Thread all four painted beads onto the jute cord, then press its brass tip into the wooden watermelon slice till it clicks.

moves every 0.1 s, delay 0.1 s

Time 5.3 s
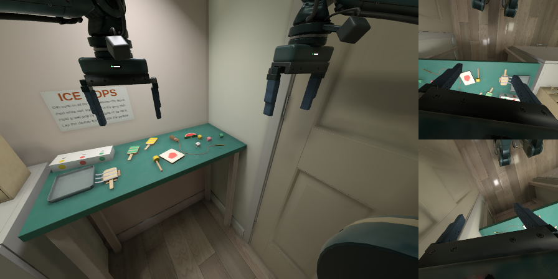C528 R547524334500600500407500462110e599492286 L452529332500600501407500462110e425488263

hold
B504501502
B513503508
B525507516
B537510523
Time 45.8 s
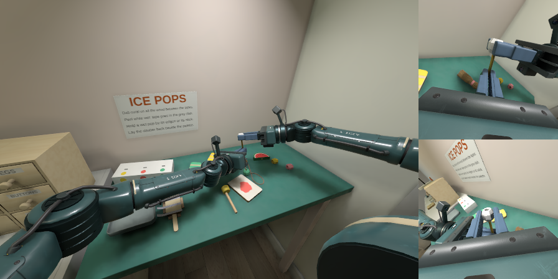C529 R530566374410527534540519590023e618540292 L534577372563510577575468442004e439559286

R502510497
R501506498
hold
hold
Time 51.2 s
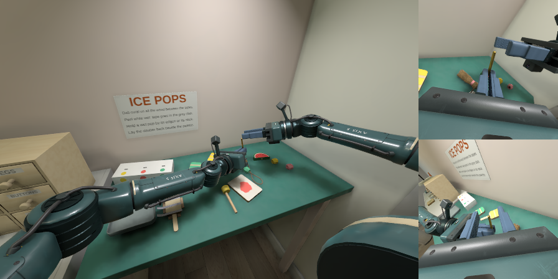C529 R535563374411533532539516591041e619541290 L534577372563510577575467442004e439559286

R520513496500493484500
R521514497500492484500
R522514497500492484500
R521513497500492483500
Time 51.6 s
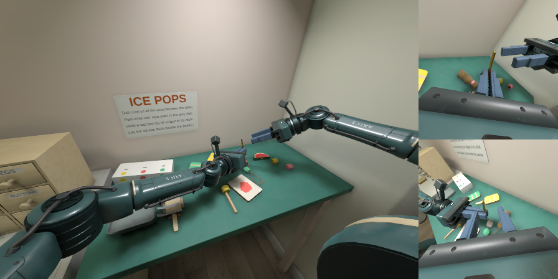C529 R544568372418552522531508595041e618539291 L534577372563510577575467442004e439559286

R521513496500492483500e497494504
R522513496501492484500
R522514497501492484500
R522513497500492483500
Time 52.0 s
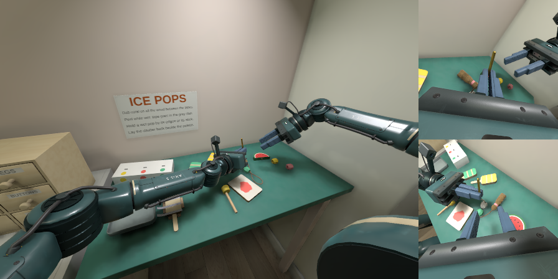C529 R554573371430571514521502598041e617536293 L534577372563510577575467442004e439559286

R522513497500492483500
R523513497500492484500
R523512497500492484500
R523512497501492484500
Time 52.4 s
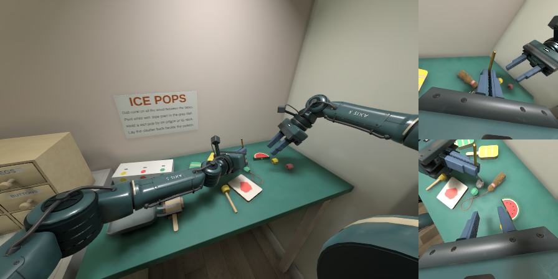C529 R563579369449586506508498600041e615532295 L534577372563510577575467442004e439559286

R523512497501492483500
R523512498500493483500
R523511498500493484500
R524512498500492484500
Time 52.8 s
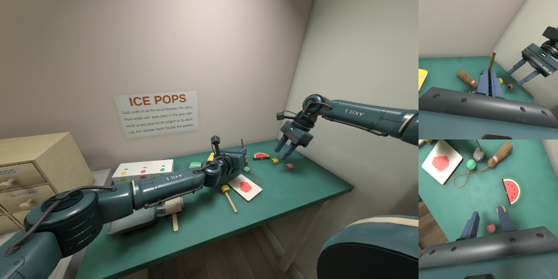C529 R573584368471596502496497600041e614529296 L534577372563510577575467442004e439559286

R523511497500492484500
R520510498500493486500
R515507499501495489500
R510504499501497493500
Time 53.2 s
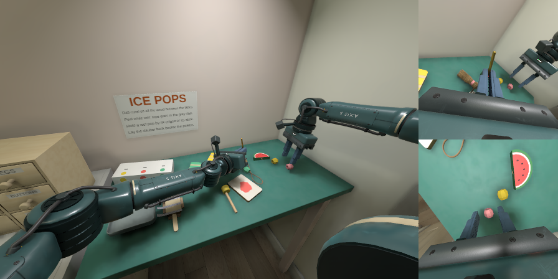C529 R583588367493600500484499599041e613527297 L534577372563510577575467442004e439559286

R505502499500498496500
R502501500
hold
hold
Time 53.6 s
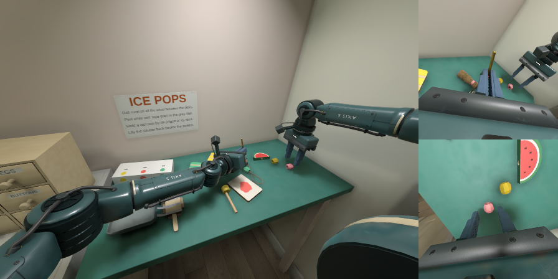C529 R586590367500600500480500598041e612527297 L534577372563510577575467442004e439559286

hold
R501506500
R502512500
R502518500500501501500
R500519500
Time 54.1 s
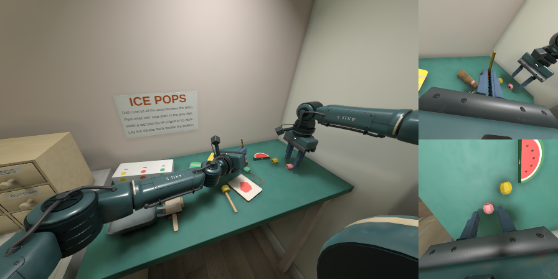C529 R587592367500600500480500598041e612527297 L534577372563510577575467442004e439559286

R500517500
R500512500
R500506500
hold
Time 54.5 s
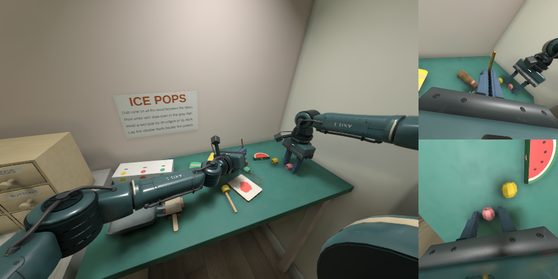C529 R587599367499600500481500598041e612529298 L534577372563510577575467442004e439559286

hold
R500500500500500500460
hold
hold
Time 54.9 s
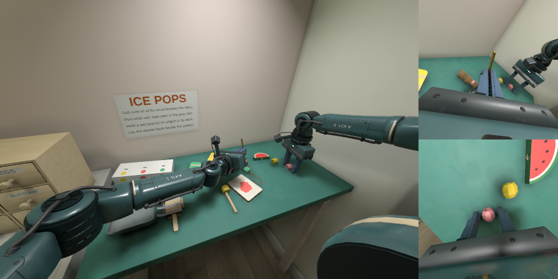C529 R587599367499600500481500598036e612529298 L534577372563510577575467442004e439559286

hold
hold
hold
R500499500
R500495500
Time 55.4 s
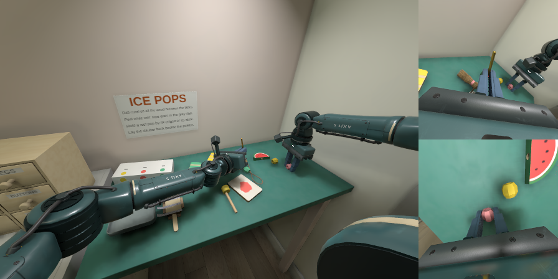C529 R587599367499600500481500598023e612529298 L534577372563510577575467442004e439559286

R499489500500500501500e502503498
R495480501500502506500
R490475501500505511500
R482476502500507514500
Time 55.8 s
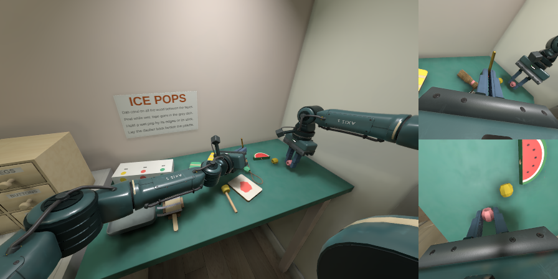C529 R585593367493600500484499599023e613529297 L534576372563510577575467442004e439559286

R476481503499508515500
R473483504499508516500
R472483504499508516500
R472483503500508517500
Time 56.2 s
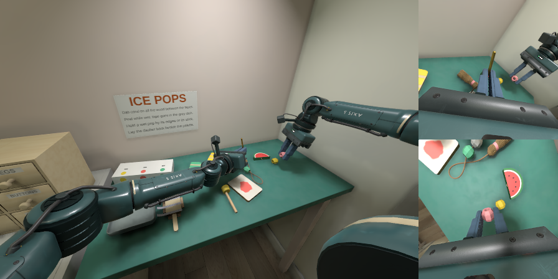C529 R575585368471596502496497600023e614529296 L534576372563510577575467442004e439559286

R473483503500508517500 L500499500
R473483504500507517500 L500498500
R473483504500507516500 L500497500
R473483504499508516500 L500496500
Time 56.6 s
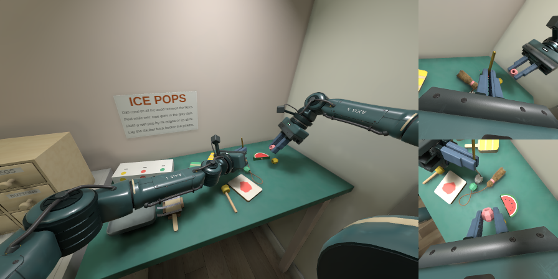C529 R563577370449586506508498600023e614530295 L534576372563510577575467442004e439559286

R473481504499508516500 L500495500
R473481504500508516500 L500496500
R473482504500508517500 L500497501
R473481505500508517500
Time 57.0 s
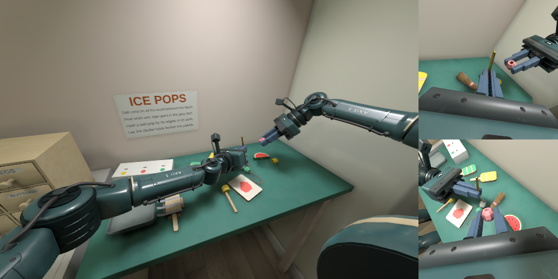C529 R551569372431571513521502598023e615532295 L534574372563510577575467442004e439557286

R474481505500508516500 L500499500
R474481505500508516500
R474482504499508516500
R475483504499508516500
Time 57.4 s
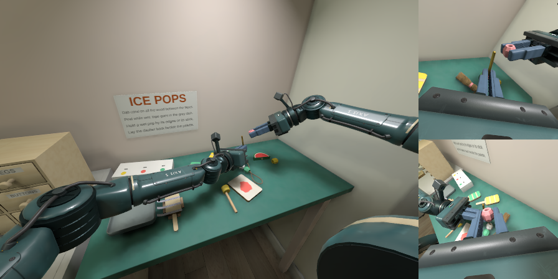C529 R539561374418553522531508595023e616534294 L534574372563510577575467442004e439556287

R477486504500508516500
R481495504500507515500
R487505503500506512500
R494507501500504508500
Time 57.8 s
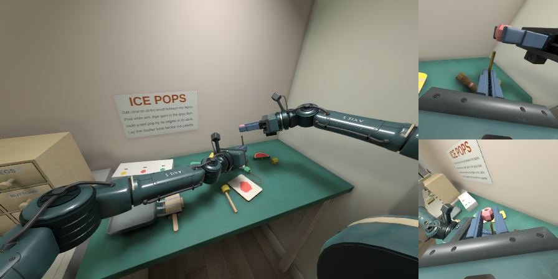C529 R530557376411534531539517591023e616536294 L534574372563510577575467442004e439556287

R498505499500502504500
R500503499
hold
hold
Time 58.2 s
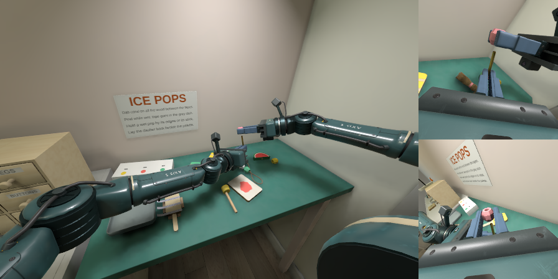C529 R529559376411529534540519590023e617538293 L534574372563510577575467442004e439556286

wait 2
R500502500
R501504500
R502506499
R503507498
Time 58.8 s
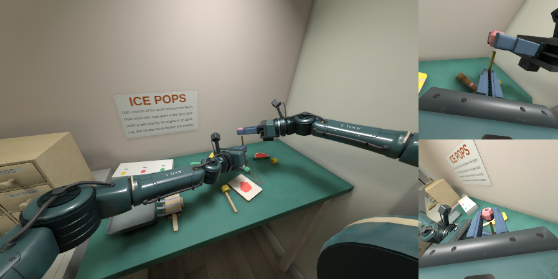C529 R529560376411529534540519590023e617538293 L534574372563510577575467442004e439557286

R502509497
R502511497
R502511497
R502510497
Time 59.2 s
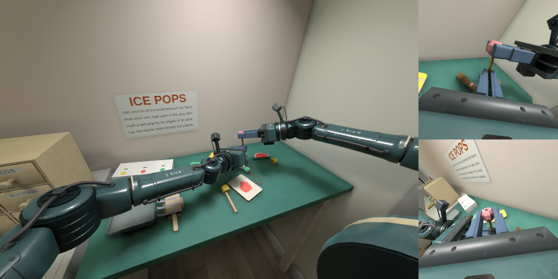C529 R530564375411529534540519590023e618540292 L534574372563510577575467442004e439557286

R502506498
hold
hold
hold
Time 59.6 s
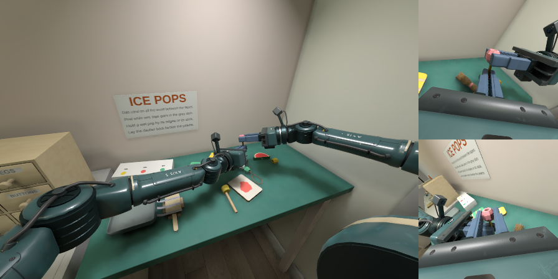C529 R531567374411529534540519590023e618541291 L534574372563510577575467442004e439557286

R500499501500500500510
R499497501
R499495501
R499494501
